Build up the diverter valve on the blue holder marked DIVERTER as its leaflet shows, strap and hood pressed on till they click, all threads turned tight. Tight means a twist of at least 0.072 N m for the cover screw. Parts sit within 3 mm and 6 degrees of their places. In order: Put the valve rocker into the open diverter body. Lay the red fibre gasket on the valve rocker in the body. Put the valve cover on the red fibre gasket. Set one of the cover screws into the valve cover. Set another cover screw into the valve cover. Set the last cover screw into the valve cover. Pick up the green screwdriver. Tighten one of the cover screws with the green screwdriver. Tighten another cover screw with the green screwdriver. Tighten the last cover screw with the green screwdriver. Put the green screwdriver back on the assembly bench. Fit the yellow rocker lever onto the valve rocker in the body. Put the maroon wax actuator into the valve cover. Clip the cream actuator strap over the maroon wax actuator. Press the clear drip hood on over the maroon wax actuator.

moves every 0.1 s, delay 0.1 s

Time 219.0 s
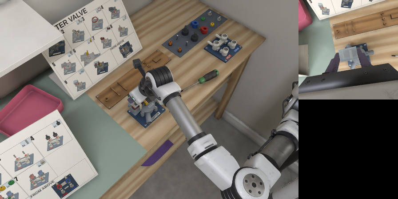C557 R489699382466588534570499572052e559661288

hold
hold
R500500500
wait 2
R499506498500502500500
R498510497499503501500
R499508497
hold
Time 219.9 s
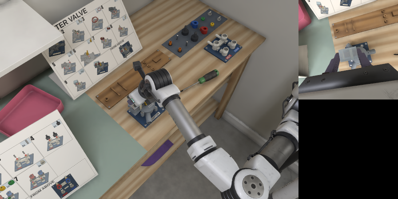C557 R489702381466588534572500570052e560663287

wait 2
R499501500
hold
R499502500
R499504500
R500506500
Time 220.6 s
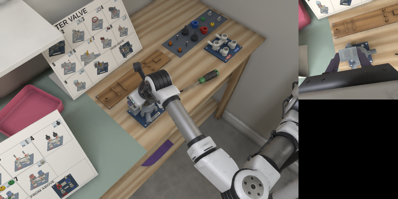C557 R489703381466588534572500570052e560663287

R501506500
R501506500
R500506500
R500506500
R500506500
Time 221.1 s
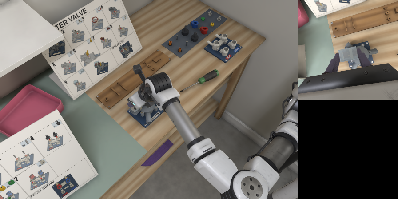C557 R489706381466588534572500570052e560665287

R500506500
R500506500
R500506500
R500506500
R500506500
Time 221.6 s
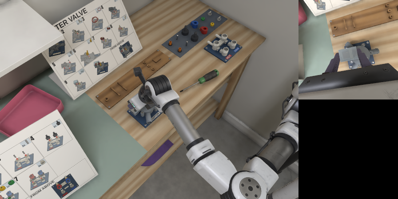C557 R489709381466588534571500570052e560666287

R500505500
R500505500
R500506500
R500500500500500500500
hold
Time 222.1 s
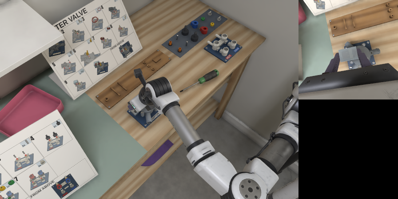C557 R489710381466587535571500570052e560667286

hold
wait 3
R500503500
R500506500
R500509500
R500511500499500499500
